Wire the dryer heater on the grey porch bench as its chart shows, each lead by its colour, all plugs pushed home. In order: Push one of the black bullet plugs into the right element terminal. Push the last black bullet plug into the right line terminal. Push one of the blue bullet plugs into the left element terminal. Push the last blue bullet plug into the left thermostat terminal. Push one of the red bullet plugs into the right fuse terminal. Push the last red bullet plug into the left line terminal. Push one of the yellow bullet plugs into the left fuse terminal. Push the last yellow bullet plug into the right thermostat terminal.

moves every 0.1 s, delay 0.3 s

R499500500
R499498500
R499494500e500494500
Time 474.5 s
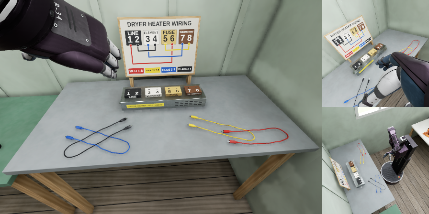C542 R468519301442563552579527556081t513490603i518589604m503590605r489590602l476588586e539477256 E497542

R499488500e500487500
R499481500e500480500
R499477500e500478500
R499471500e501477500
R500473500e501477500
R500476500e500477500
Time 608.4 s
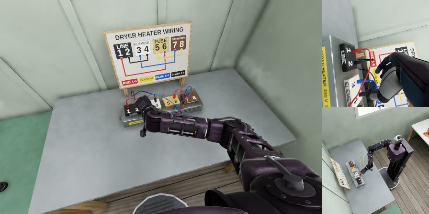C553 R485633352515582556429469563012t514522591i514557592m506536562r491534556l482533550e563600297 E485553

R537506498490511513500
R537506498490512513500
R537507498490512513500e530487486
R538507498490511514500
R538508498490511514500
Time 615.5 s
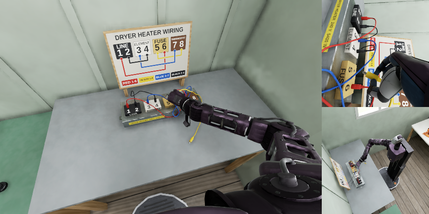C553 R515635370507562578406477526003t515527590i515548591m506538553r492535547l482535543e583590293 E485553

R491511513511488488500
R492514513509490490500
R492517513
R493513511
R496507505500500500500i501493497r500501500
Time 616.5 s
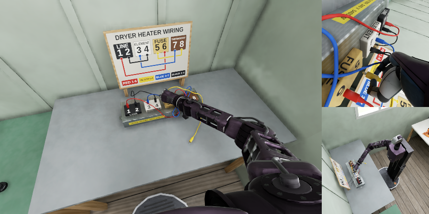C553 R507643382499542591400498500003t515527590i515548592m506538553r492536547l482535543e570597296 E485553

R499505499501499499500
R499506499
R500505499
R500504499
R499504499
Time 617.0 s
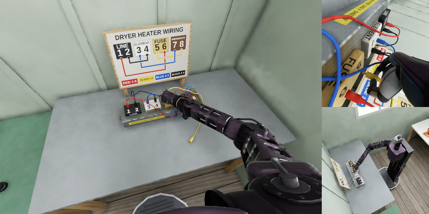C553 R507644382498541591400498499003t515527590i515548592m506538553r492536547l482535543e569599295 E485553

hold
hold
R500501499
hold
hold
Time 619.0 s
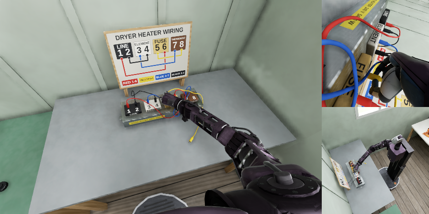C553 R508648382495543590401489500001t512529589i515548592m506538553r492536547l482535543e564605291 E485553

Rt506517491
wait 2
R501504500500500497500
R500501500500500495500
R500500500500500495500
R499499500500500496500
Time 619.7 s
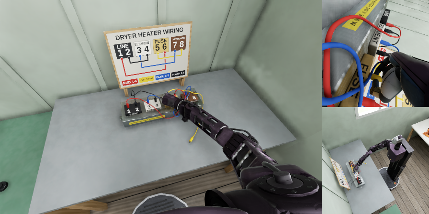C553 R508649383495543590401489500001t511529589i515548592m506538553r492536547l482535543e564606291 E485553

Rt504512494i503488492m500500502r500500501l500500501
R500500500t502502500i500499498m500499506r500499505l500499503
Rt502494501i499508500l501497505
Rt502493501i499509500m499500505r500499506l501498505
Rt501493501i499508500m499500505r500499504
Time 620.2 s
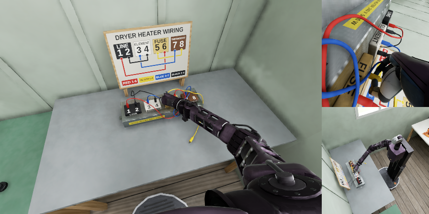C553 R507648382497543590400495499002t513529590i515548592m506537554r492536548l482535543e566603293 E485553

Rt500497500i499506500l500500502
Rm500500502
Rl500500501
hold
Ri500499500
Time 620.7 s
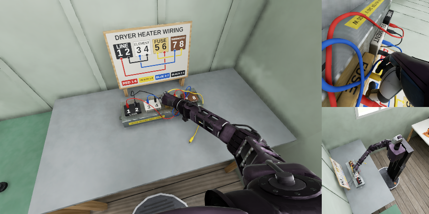C553 R508649382497543590400495499014t514521591i514559591m505536562r492534555l482533549e566603293 E485553

hold
Rt500501500i500498500
hold
R499495497i500498500m501500501
R499488492
R499478486
R499470480m499500500
R500463474e536461509
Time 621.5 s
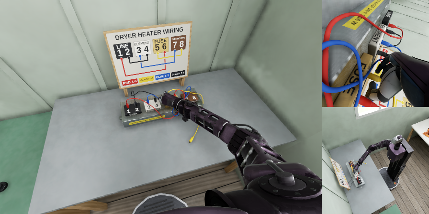C553 R508647381497543590400495499012t514522590i514557591m506536563r492534555l482533550e568601293 E485553

R502460469e535459507
R505466463e533467498
R507477456e530480487
R509488453e527489480
R510495455e522495478
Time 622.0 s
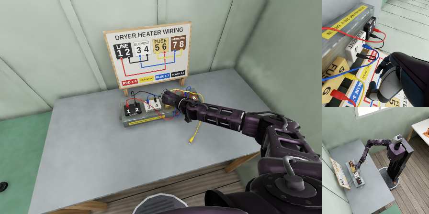C553 R509631368498543590400495500011t514522590i514556591m505536563r492534555l482533550e584585295 E485553

R509500461
R507502467
R505501477
hold
hold
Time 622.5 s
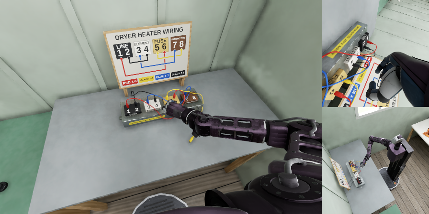C553 R513628348497543590400495499012t514522590i514556591m505536563r492534555l482533550e594582286 E485553

R498500500
hold
hold
B500495500
B500486500
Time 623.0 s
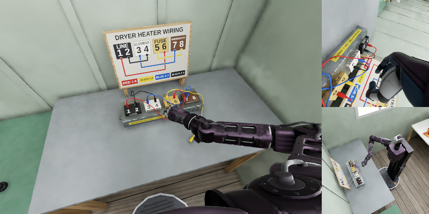C553 R514628345497543590400495500012t514522590i514557591m505536563r492534555l482533550e596582285 E485553

B500474499
B500465499
B500457499
B500450499
B501445499
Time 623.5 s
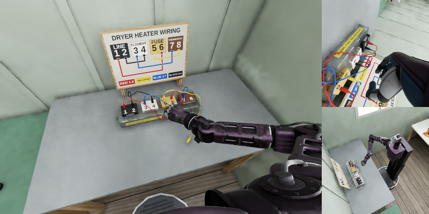C553 R515628345497543590400495500012t514522590i514556591m505536563r492534555l482533550e597582285 E485553

B501442499
B500442499
B500443498
B500446498
B500451499
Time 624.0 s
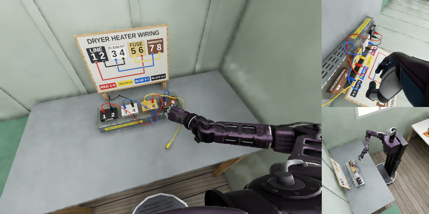C553 R514628345497543590400495500012t514522590i514556591m505536563r492534555l482533550e596582284 E485553

B500459500
B500467500
B500477499
B500488499
hold
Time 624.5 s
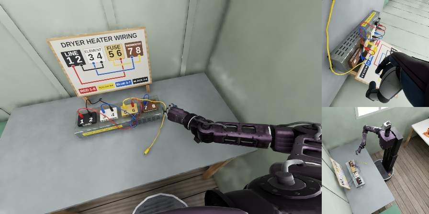C553 R514628345497543590400495499012t514522590i514557591m505536563r492534555l482533550e594582285 E485553

hold
hold
R501500500
hold
hold
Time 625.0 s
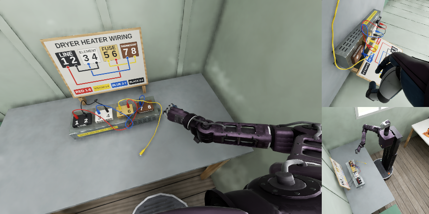C553 R514628345497543590400495499012t514522590i514557591m505536563r492534555l482533550e596582285 E485553

hold
hold
R493503495493503500500
R487507491485506500500
R482509488480508500500
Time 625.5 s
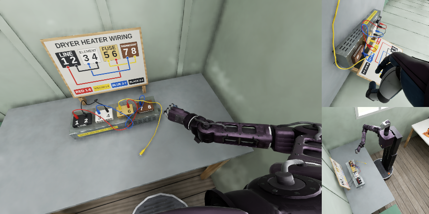C553 R514628345497543590400495499012t514522590i514556591m505536563r492534555l482533550e596582285 E485553

R482510488480508500500
R482509488480507501500
R483509488480507502500
R484509488480508503500
R484510488480508503500
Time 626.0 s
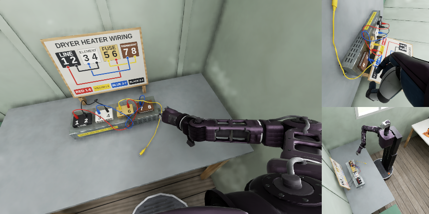C553 R508633339507567574401496512012t514522590i514557591m505536563r492534555l482533550e590583291 E485553

R484510489481508503500
R483510490481507504500
R483511489481507505500
R484511489481507505500
R485511489481508506500
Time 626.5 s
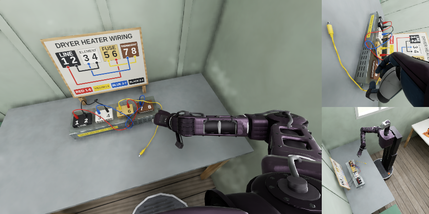C553 R500639333511588546404498526012t514522590i514557591m505536563r492534555l482533550e582585297 E485553

R485511490481508506500e489502507
R485513490481507507500
R486514491482507507500
R487515490482507508500
R488515490482507509500
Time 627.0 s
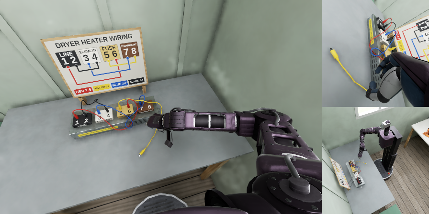C553 R493645327505599515408499539012t514522590i514557591m505536563r492534555l482533550e576587300 E485553

R488516491483507509500
R489517492483508510500
R490518493483508510500
R490520492484507511500
R490519492487506509500
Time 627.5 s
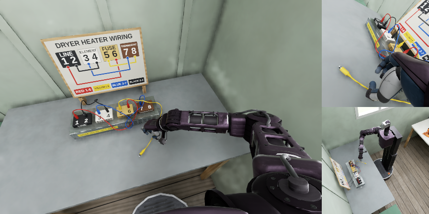C553 R487653322491598484414500550012t514522590i514557591m505536563r492534555l482533550e573591300 E485553

R491517493490505507500
R494511495494503504500
hold
hold
hold
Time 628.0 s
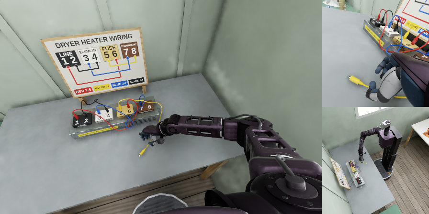C553 R482661318476591466419500558012t514522590i514557591m505536563r492534555l482533550e569595298 E485553

R494508491
R489517484
R486522480
R489520484
R493517490
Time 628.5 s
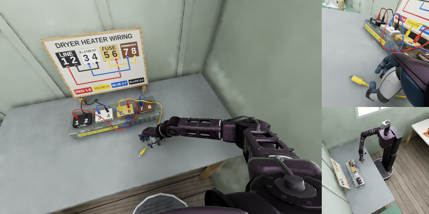C553 R480664315475591465419500558012t514522590i514557591m505536563r492534555l482533550e567598297 E485553

R497514495
hold
R499503500
R499500500
Rt500505500i500495500
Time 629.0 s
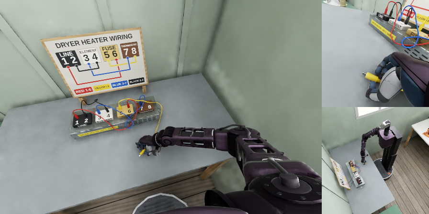C553 R478672310475591465419500558012t514522590i514557591m505536563r492534555l482533550e564602294 E485553

hold
Ri500495500
Ri500495500
Ri500495500
Rt500497500
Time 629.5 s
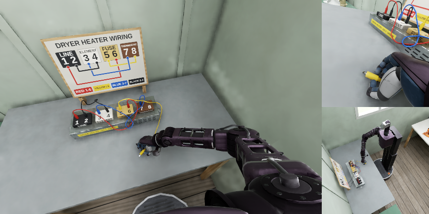C553 R478672311475591466419500558005t514527590i515552592m505536563r492534555l482533550e564602294 E485553

Rt500500499i500498498m500500499
Rt501504498i501497497m500500498r500500498l500501498
Rt501507497i501496497m500500497l501500498
Rr500500497l501500498
Rt501506498i501494498m500500497l501500498
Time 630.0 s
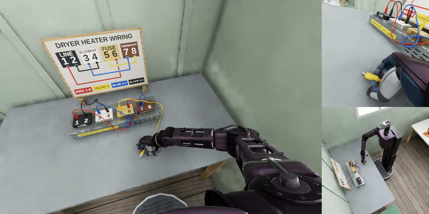C553 R478672311475591466419500558004t514526590i515549591m505536562r492534555l482533549e564602294 E485553

Rr500500498l500500498
Rt501506498m500500497r500500498l500500498
Rr500500498l500500498
Rt501507497m500500497r500500498
R499498501501500500500
R500491507504498500500m500500498r500501498l500501499
R500483514508496499500
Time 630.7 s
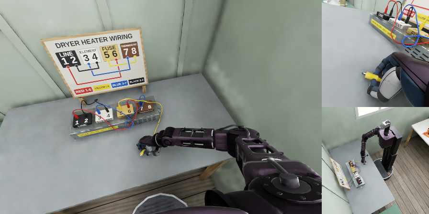C553 R478672311475591466419500558002t515528590i516548591m505536556r492534550l482533545e564602294 E485553

R501479518513494499500m500501499l500501499
R501480518516492499500
R501480517517490499500m500501499r499501499l500501499
R500480517518490499500
R500481516518490499500
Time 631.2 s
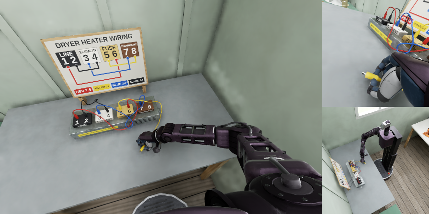C553 R478666316478594476416494553002t515528590i516548591m505537554r492534548l482534544e566599296 E485553

R501481516518490499500
R501481517518490499500
R501482517518490500500
R501483517518490500500
R501483518518490499500
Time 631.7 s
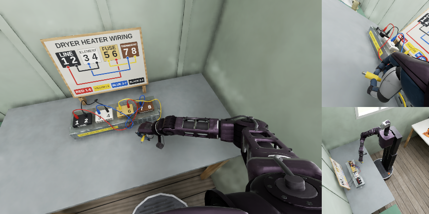C553 R479657326481598502408481534003t515528590i516548591m505538553r491535547l482535543e568594300 E485553

R501483519518491499500
R501484519518491499500
R502485519518490499500
R502486519518490499500
R502486520518490499500
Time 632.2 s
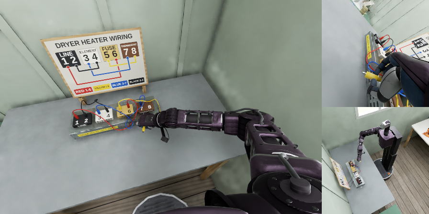C553 R479648336479594528404475512003t515528590i516548591m505538553r491535547l482535543e570589303 E485553

R502487520518491499500
R502487521518491499500
R502488521518490499500
R502489522518490499500
R502490522518490499500
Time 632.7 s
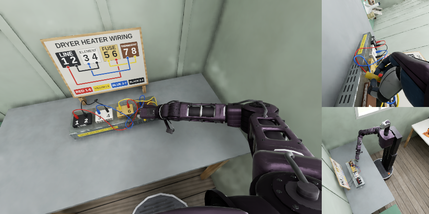C553 R480641347473582551404476488003t515528590i516548591m505538553r491535547l482535543e571583306 E485553

R501492522518490499500
R501494524518490499500
R501498524518491499500
R501502525518491499500
R500509523517491499500
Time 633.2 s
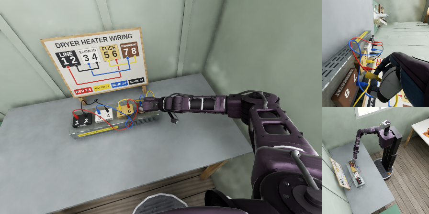C553 R481636359464563568408485465003t515528590i516548591m505538553r491535547l482535543e568578310 E485553

R500515521515492499500
R500517517509495500500
R499515514
R499509508501500500500
R499504503
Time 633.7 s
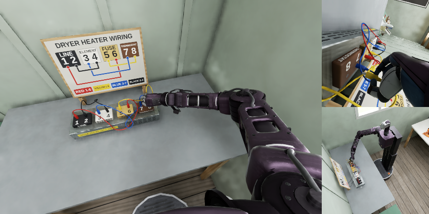C553 R481639371453543577414497449003t515528590i516548591m505538553r491535547l482535543e559581312 E485553

hold
hold
hold
R499501499498501500500
R499503499496501500500
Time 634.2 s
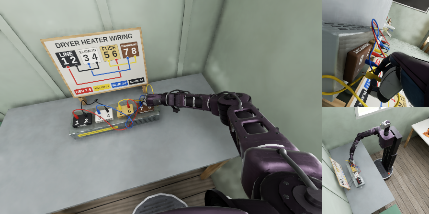C553 R481643374452542577414498448003t515528590i516548591m505538553r491535547l482535543e555583312 E485553

R499504499
R499504499
R499505499
R499504499
hold
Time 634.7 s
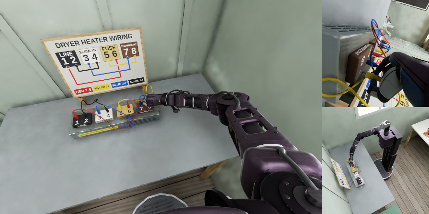C553 R481644374453545576414496449003t515528590i516548591m505538553r491535547l482535543e554583312 E485553

R500501499500500500500
hold
hold
hold
R500502499499500501500t502510495i502490495r500501500
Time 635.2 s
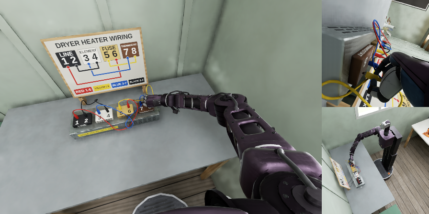C553 R481646374453544576414496449002t515528590i516548591m505538553r491535547l482535543e553584312 E485553

R500503499t503514493i503487493
R500505500499500502500i502486492
R500505500t503515492i502485491
R499505499i503486492
hold
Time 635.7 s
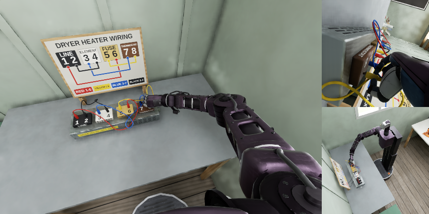C553 R481646375452544576414494449002t515528590i515548591m505538553r491536547l482535543e552585312 E485553

hold
hold
R500505500500500501500t504517491i504484490
R500507500t504518490r500500499
R500509499499500502500i504483489
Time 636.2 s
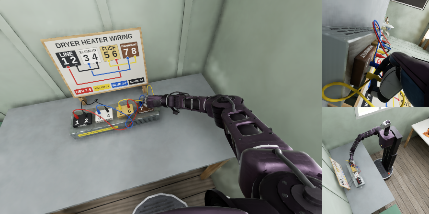C553 R481647375452544576414493449002t514528590i515548592m505538553r491536547l482535543e551586312 E485553

R500510499
R500511499499500502500
R500510500499500502500
hold
R500508500t504517491i504482488
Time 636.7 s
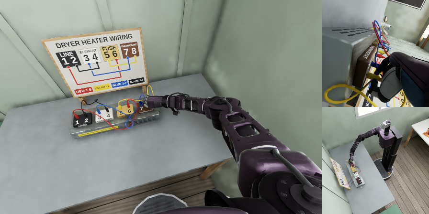C553 R481648375450543575415490449001t513529589i515548592m505538553r492536547l482535543e549588311 E485553

hold
hold
hold
R499504500501500497500t506516491
R499501500502500495500
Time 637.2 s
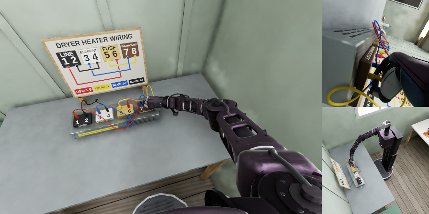C553 R481649375449543575415488449001t511529589i515548592m505538553r492536547l482535543e548589311 E485553

R499500500502500495500
R499499499502500496500t504513493i503486491
Rt501505498i501495498
R499500499t499499499i500501500
Rt499497500i500503500
Rt498495501i499505500
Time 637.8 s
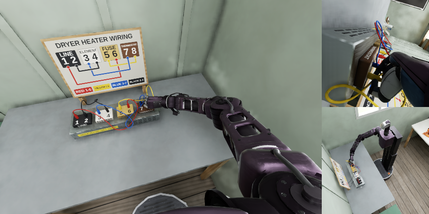C553 R481648374452544576414495449001t513529590i515548592m505538553r492536547l482535543e551587311 E485553

Rt500492501i499508499m500499504r500499503l500499503
R499499499t502496500m500499506
Rt503499500i500503500m500499507r500498506l500498505
Rm500500505r500499504l500500503
Rm500500503r500500503l500500502
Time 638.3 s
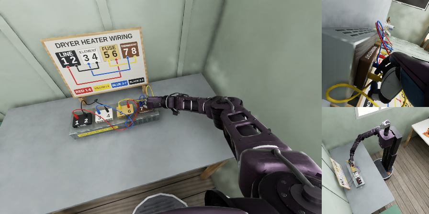C553 R481649374452544576414495449012t511522590i514556592m505537555r492535548l482534544e551587311 E485553

Rm500500502r500500502l501500501
hold
Rr500500502l500500501
Rl500500501
R501495496r500500501
R503488492
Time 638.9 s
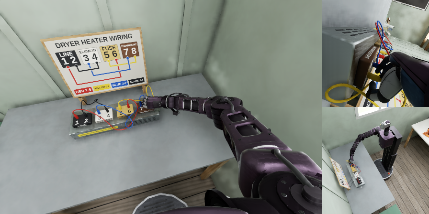C553 R481648374452544576414495449012t514522590i515557592m505536562r492534555l482533549e551587311 E485553

R507477487t499489501i498512500
R510468482t499483507i498521509
R513461477t499481512i498518513
R514460472499499499500t500486511i500509509
R514466465498499498500i501504504
R514479456497499497500i500502501
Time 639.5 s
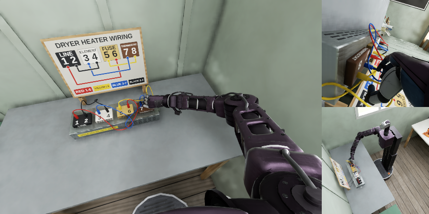C553 R484639369453544576414495450033t513510595i512574599m505536562r492534555l482533550e566580310 E485553

R514492450497499497500t500498500
R515500447497499497500
R514502449497500497500
R512501453497500497500
R510499459497499497500
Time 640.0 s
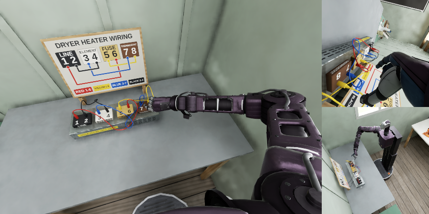C553 R492628350454549574414497449048t513498604i512581605m505536562r492534555l482533550e585574302 E485553

R508498466498499497500
R506498476
R502499488
R500500496
hold
